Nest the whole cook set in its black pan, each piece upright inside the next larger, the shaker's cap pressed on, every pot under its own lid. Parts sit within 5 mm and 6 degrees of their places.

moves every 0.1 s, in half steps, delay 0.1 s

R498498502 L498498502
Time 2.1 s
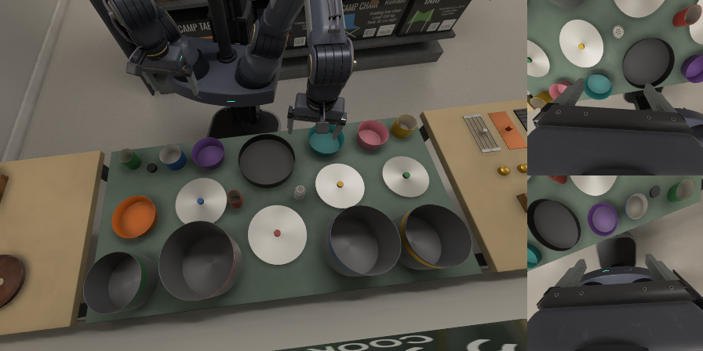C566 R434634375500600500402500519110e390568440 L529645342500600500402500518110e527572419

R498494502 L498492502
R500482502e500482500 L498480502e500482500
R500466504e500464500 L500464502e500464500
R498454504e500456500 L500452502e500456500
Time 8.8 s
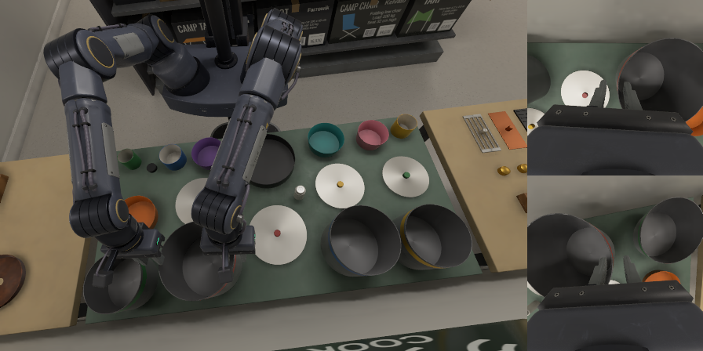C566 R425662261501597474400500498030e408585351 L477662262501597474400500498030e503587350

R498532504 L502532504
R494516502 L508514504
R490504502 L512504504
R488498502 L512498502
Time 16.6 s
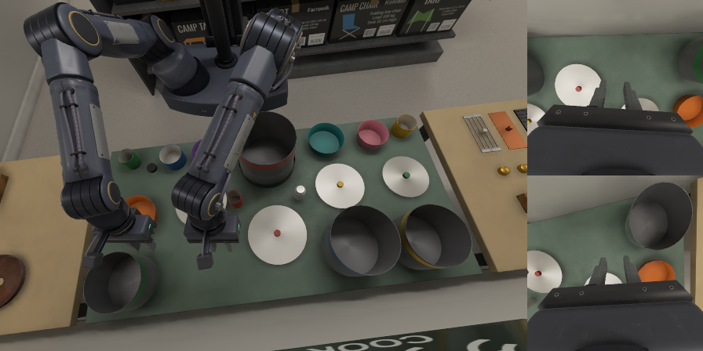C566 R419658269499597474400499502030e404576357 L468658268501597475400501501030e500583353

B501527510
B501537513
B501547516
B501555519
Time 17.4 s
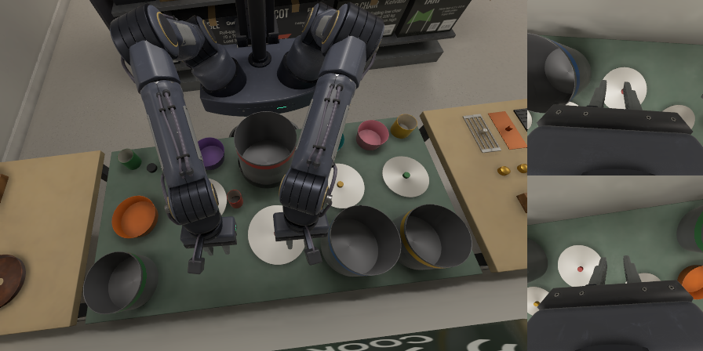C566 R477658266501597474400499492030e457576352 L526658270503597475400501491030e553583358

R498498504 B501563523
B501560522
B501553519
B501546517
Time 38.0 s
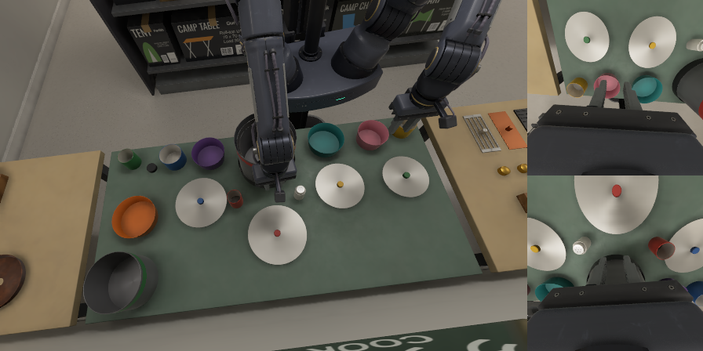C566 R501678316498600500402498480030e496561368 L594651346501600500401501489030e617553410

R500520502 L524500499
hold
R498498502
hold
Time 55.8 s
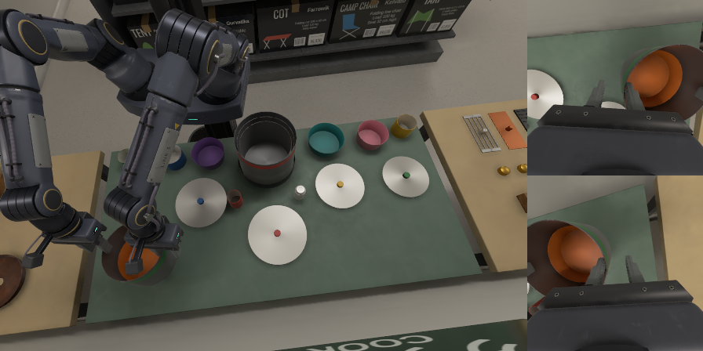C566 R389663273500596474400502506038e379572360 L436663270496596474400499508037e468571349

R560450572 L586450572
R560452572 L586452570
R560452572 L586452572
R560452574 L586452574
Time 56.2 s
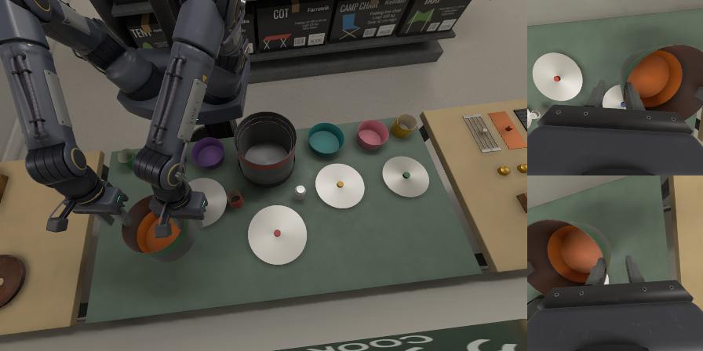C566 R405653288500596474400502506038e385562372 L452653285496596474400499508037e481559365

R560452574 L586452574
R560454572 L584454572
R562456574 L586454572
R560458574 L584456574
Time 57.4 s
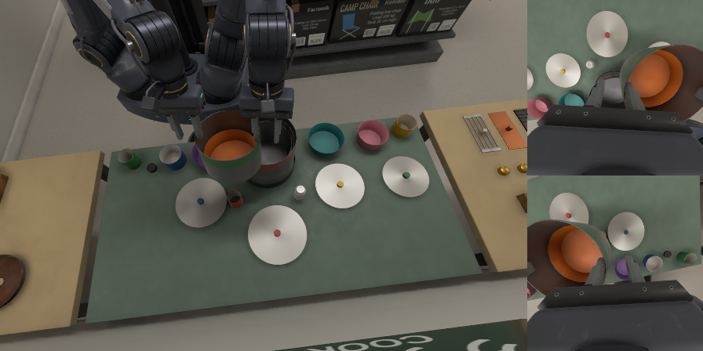C566 R455628336500597474400502506038e401553406 L502628333496597474400498508038e498551423

R560504574 L586500574
R552518567 L576514566
R540528553 L564524554
R523526537 L547524537
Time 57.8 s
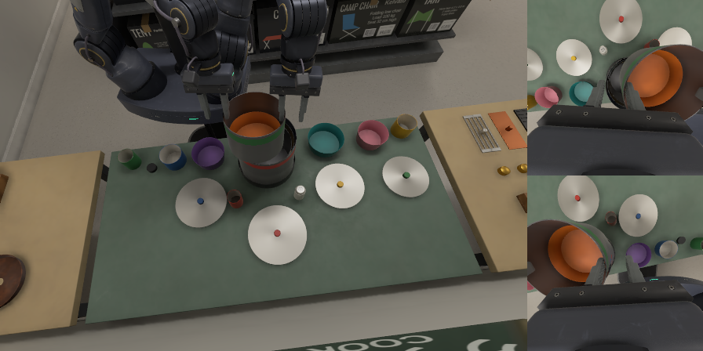C566 R469631350500596474400502506038e408555411 L516632346496597474400498508038e496552433

R511522526 L537518525
R498512514 L524508513
hold
R486500500
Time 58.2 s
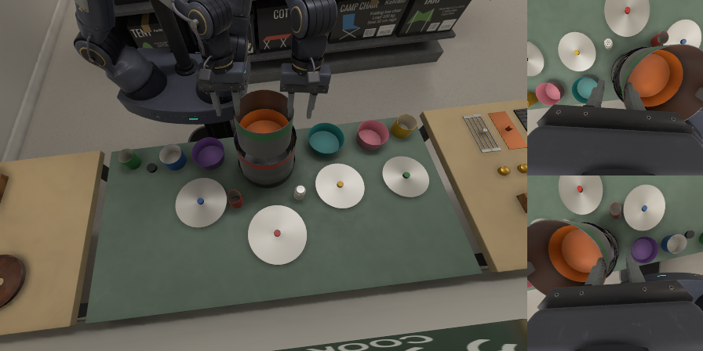C566 R472634353500597474400502506038e411556413 L520635350496597475400498508038e495552434

hold
R486502500 L510498500
R484518498504502504500 L510514498502498496500
R484538494508502504500 L508534494506498494500
R484564494508504504500 L508558494506496494500
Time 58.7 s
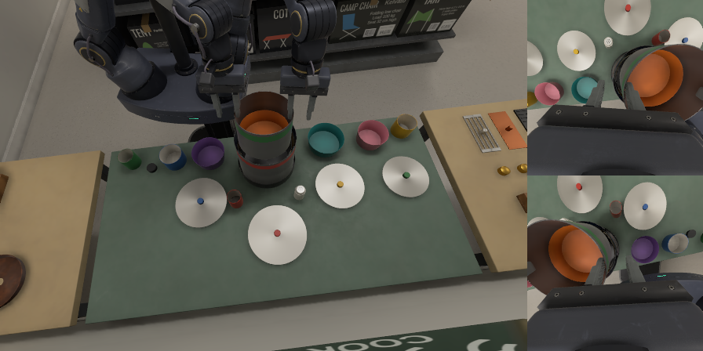C566 R472637353501597476400502505038e411557412 L520637350496597476400498509038e496552433

R484586498508504504500 L510580498506496496500
R486602502508502502500 L510596502508498496500
R484610498510502502500 L510604500508498494500
R484608496510502504500 L510600498508498494500
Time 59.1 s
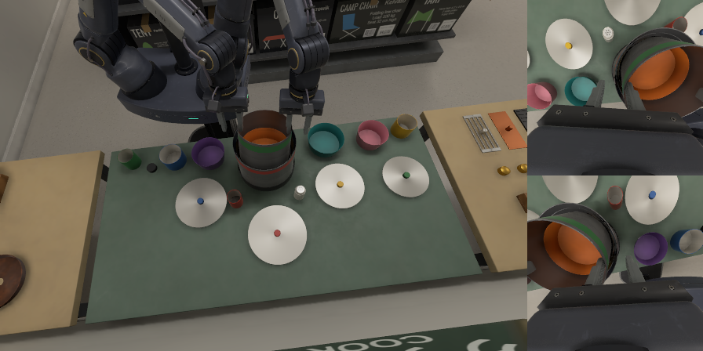C566 R472655353502598481400503506038e416561407 L519656349497598482400498508038e497550419

R484606500508502504500 L510596502508498494500
R486586504 L512580504
R484556502502500502500 L510552502
R484540506 L508534504
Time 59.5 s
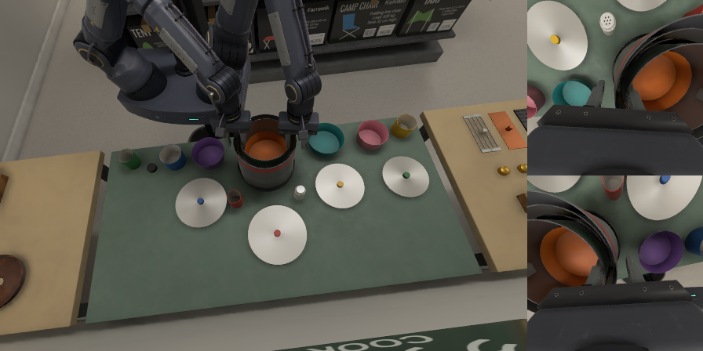C566 R472674352502599486400503507038e423568401 L520675349499599487400500507038e498551397

R484534504 L508526502
R484520502 L510514500
hold
hold
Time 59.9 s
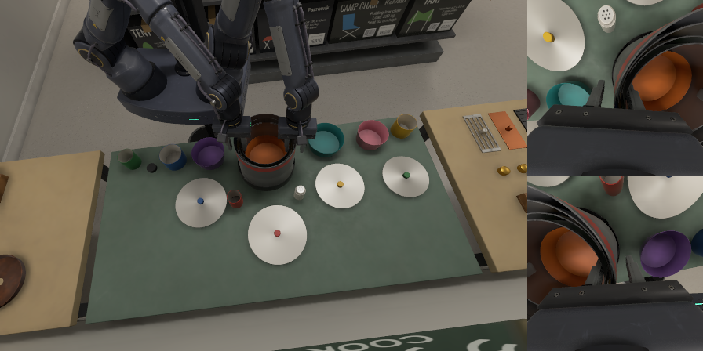C566 R472680352502599486400503507039e425571399 L519680349499599487400500507038e500553390

hold
R484500496506500506500 L510498492504500500500
R484498490510500506500 L508500486508500500500
R484500490 L510500486506500500500
R486502496502500504500 L510500494
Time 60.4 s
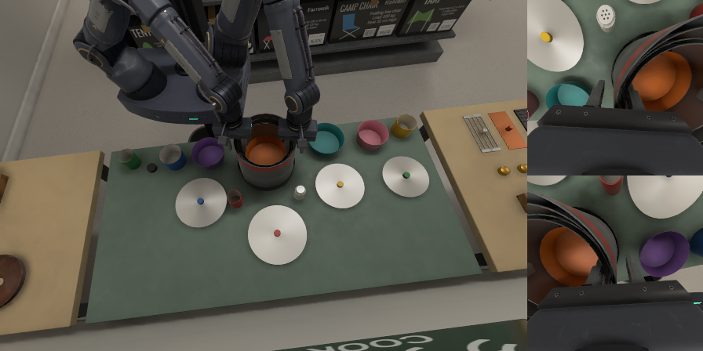C566 R472680351500600490400501507038e425572395 L519681348498600491400498507038e499554386

R486508502 L510504500
R484514502 L510508500
hold
R486504500 L510500498
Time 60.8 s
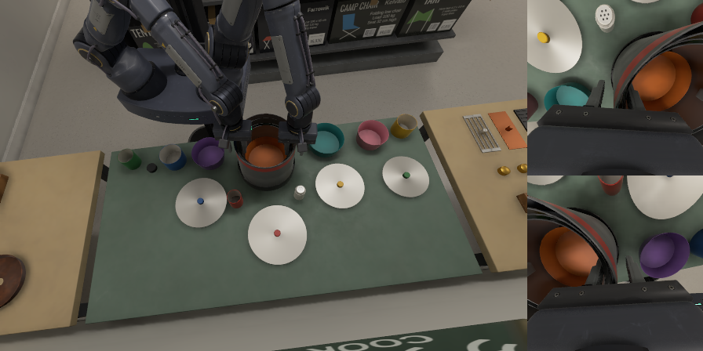C566 R472681351500600491400500506038e426573395 L519682348497600492400498507038e500555385

hold
hold
R488500502 L508494500
R490500502
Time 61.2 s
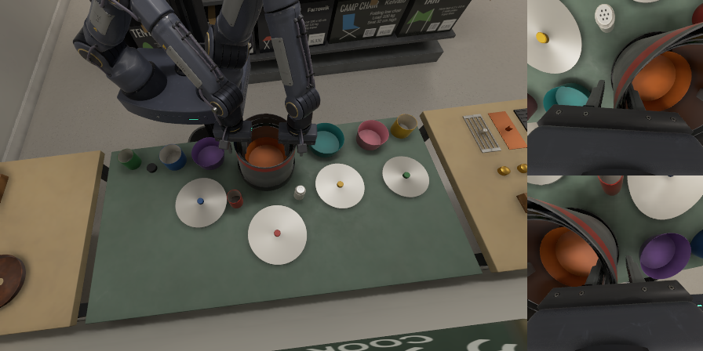C566 R472682351500600491400500507038e426573395 L519683347497600492400498507038e500555384

R492500500 L506496500
R494500500 L504496500
hold
hold
R494500502
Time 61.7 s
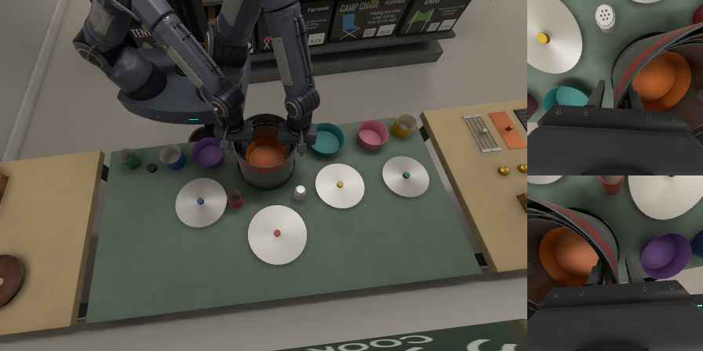C566 R472682351499600491400500506037e426573395 L519683347498600491400498507036e500555384

L502496500
hold
R494498500
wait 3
R496498500
hold
L500496500
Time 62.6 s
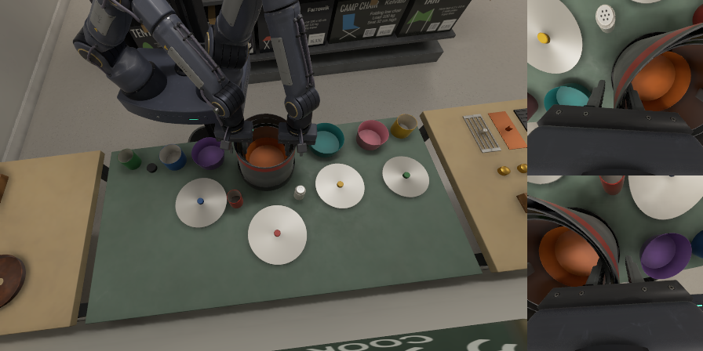C566 R473682350499600491400500506036e426574394 L519683347498600491400499507036e500555384

R496500502
hold
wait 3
L498496502
hold
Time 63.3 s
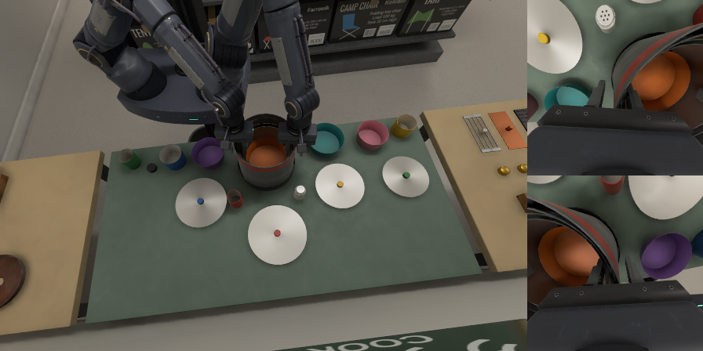C566 R473682351499600491400499506036e426574394 L519683347498600491400499507036e500555384

L498496500
hold
hold
L498498502
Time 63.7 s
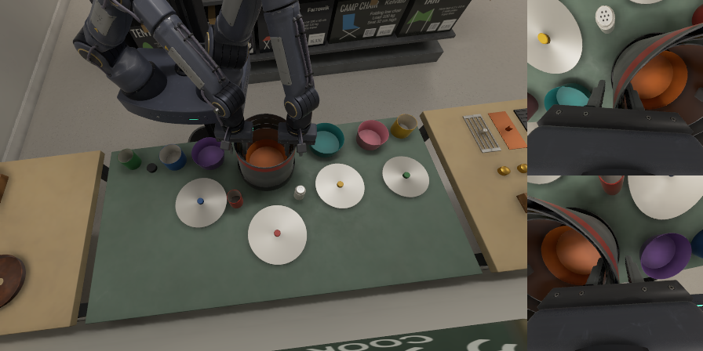C566 R472682350499600491400499507036e427574394 L519682347498600491400499507036e500555384

hold
L496498502
hold
hold
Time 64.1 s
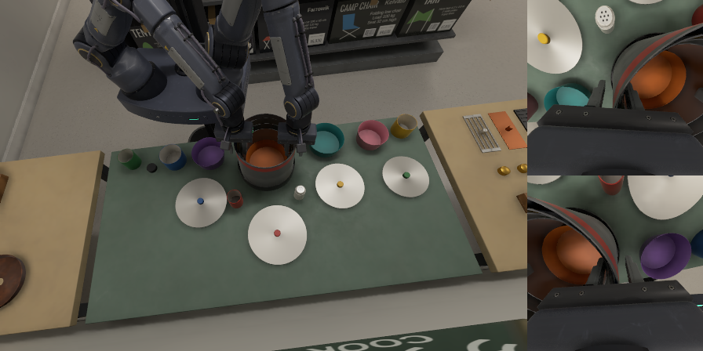C566 R472682350498600491400499507036e427574394 L519683347498600491400499507035e500555384

hold
R500498502
L496498502
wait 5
L496498500
hold
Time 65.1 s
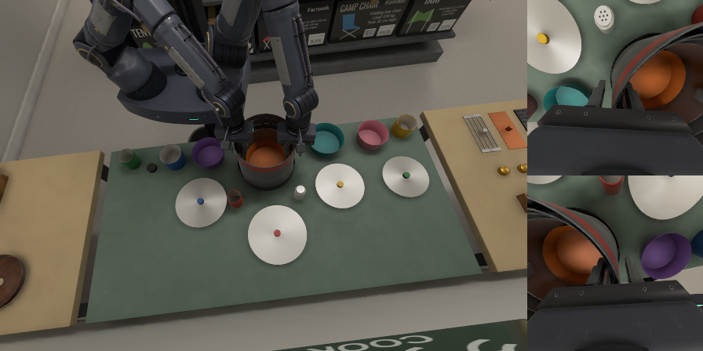C566 R473682350498600491400499507036e427574395 L519683347498600491400499507035e500555384

hold
hold
L496498502
R500498502
R502496502 L494494502
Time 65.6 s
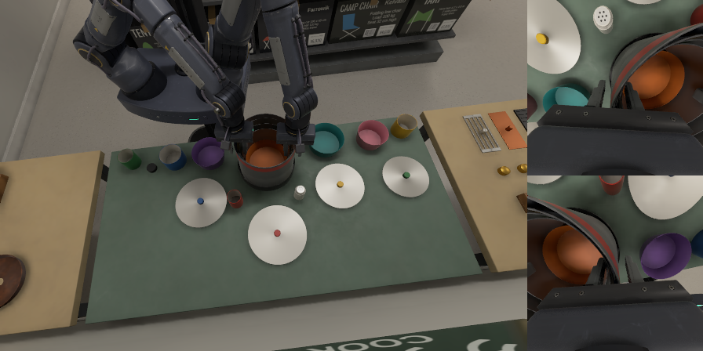C566 R473682350498600491400499507036e427574395 L518683347498600491400499507035e499555384

R502488502 L494490502
R500468502e494490512 L496478502
R500444502 L498464502
R500420504 L498450502
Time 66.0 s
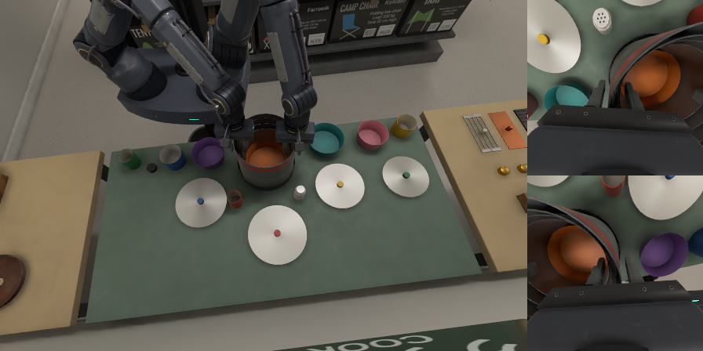C566 R473677350498600491400499507036e426573396 L518679347498600491400499507035e498554387

R496406502 L498442502
R482400503 L498434502
R464406505 L498430504
R438426512 L504428506
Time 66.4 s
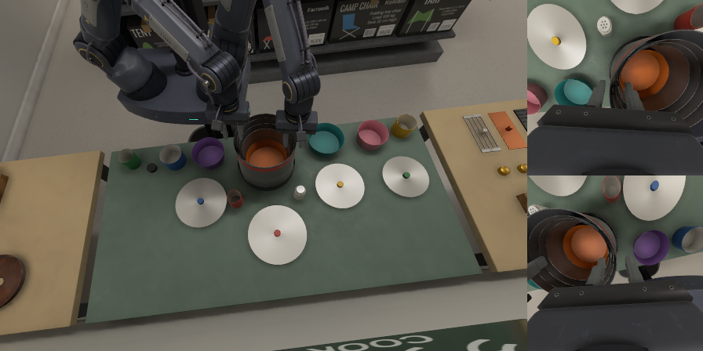C566 R471657351499600491400499507036e418565400 L517666347498600491400499507035e497551400

R416446516502500500500 L512430512
R404470517504500500500 L527444521
R396484515504502500500 L541456531502500500500
R398496517 L549482537506502498500
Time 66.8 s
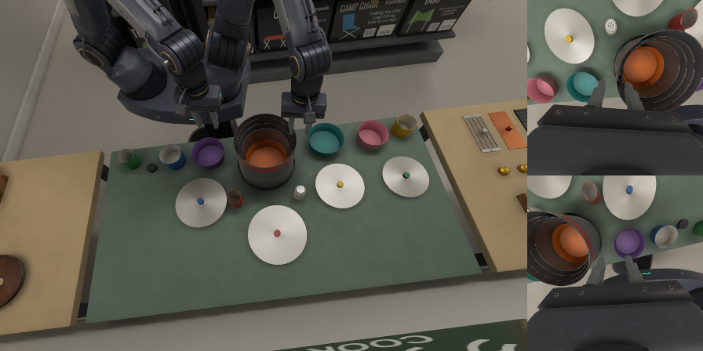C566 R450647354499600493400500507036e399552405 L523652351498600491400499507035e498550416

R396500517504500500500 L553504541506502498500
R396502517 L547524539506502498500
R396504517504500500500e432482518 L545538535504502498500
R396506517504500500500 L543546533504502498500
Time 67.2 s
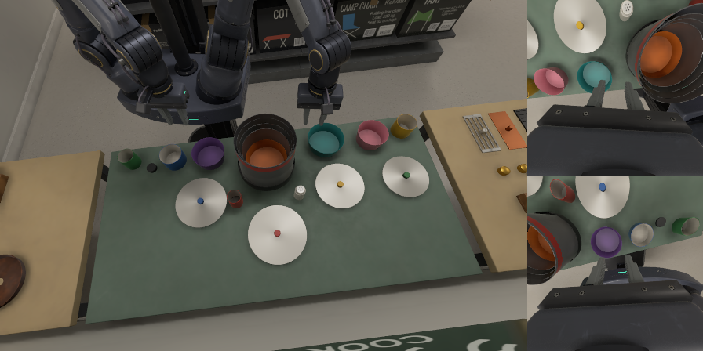C566 R427648358500600495400500507036e382547409 L535656359499600496400500509035e497550411

R394508519504500500500 L541550531504502498500
R396508517504500500500 L537550529504502498500
R398508517504500502500 L535550527
R396508517504500502500 L533550525502500500500
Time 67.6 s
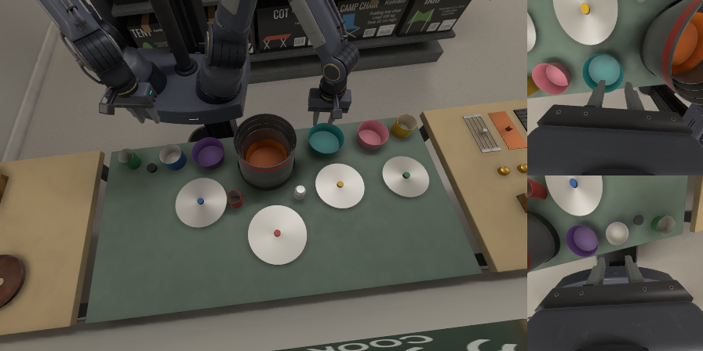C566 R405650362501600498400501507036e365545413 L543668365500600498401500510035e499552396

R398506517 L529546523502500500500
R408506517502500500500 L525538521
R418506514 L521532517
R434504510 L516526514
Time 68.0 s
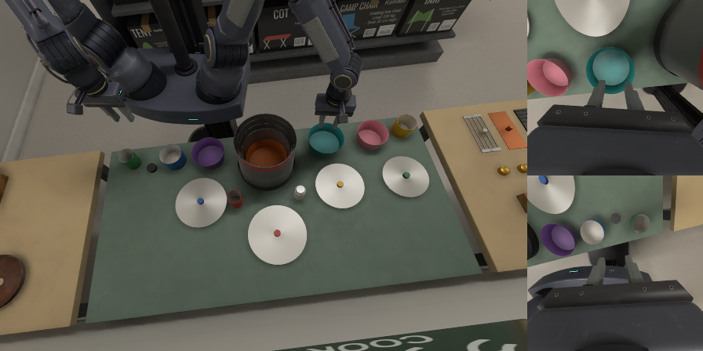C566 R384651365501600500400501507036e349547418 L550677370500600500400500510035e504557386

R454502507 L512518512
R474500505 L506510508
R492500502
hold
